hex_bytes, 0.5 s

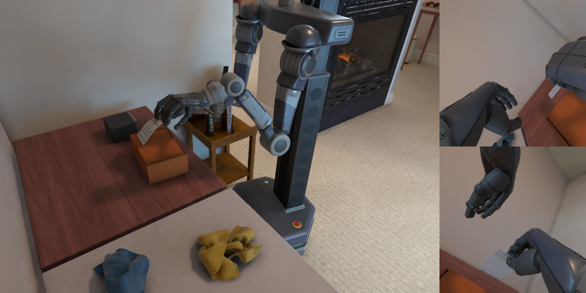R -218 552 995, -79 45 -42, -40 -89 -21, 0, tips 15 41 124, 21 53 125, 4 54 125, -12 50 121, -27 50 109. L -158 512 888, -49 81 -32, 82 56 15, 25, tips 15 -27 124, 21 -66 125, 4 -67 126, -12 -67 121, -27 -70 109. Base. Camera 748, 0 56 83, 100 0 0

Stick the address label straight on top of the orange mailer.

7B566C89B84C827850FFF8008008008008008008008008008008008008008008007A7716A248E1ABB836BD9800800800800800800800800800800800800800800800800800800
